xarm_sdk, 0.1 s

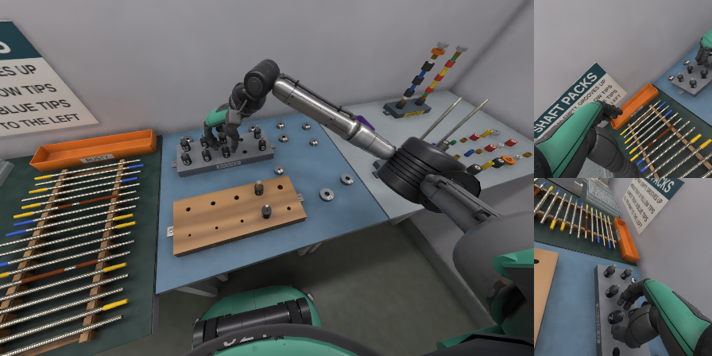R 544 23 63, -1 0 -100, 47 88 0, 33, tips 15 23 124, 24 71 126, 6 71 125, -10 41 66, -21 39 59. L 408 385 246, 0 0 -100, -100 0 0, 96, tips 15 12 123, 21 -106 124, 4 -106 125, -13 -107 122, -28 -104 102. Camera 165 -15 421, 57 -14 -81, -18 -98 4
right.set_servo_cartesian([543.5, 23.1, 62.7, -179.9, -0.3, 151.9])
right.set_gripper_position(294)
right.move_thumb(14.9, 22.7, 124.5)
right.move_index(23.6, 70.9, 125.6)
right.move_middle(5.8, 70.9, 125.4)
right.move_ring(-9.9, 40.5, 66.0)
right.move_little(-21.3, 38.6, 59.2)
left.set_servo_cartesian([408.5, 384.9, 246.3, 180.0, -0.1, -90.0])
left.set_gripper_position(850)
left.move_thumb(15.1, 12.0, 123.1)
left.move_index(21.1, -105.7, 124.2)
left.move_middle(4.0, -106.2, 125.3)
left.move_ring(-12.5, -106.9, 121.5)
left.move_little(-28.1, -104.4, 102.2)

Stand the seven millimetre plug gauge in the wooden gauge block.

right.set_servo_cartesian([542.7, 22.2, 51.6, -180.1, 0.0, 151.8])
right.set_gripper_position(296)
right.move_thumb(14.5, 22.8, 124.5)
right.move_index(23.6, 71.3, 125.6)
right.move_ring(-9.9, 40.5, 65.5)
right.move_little(-21.1, 38.6, 59.3)
left.set_servo_cartesian([408.4, 385.0, 246.6, 180.0, -0.1, -90.0])
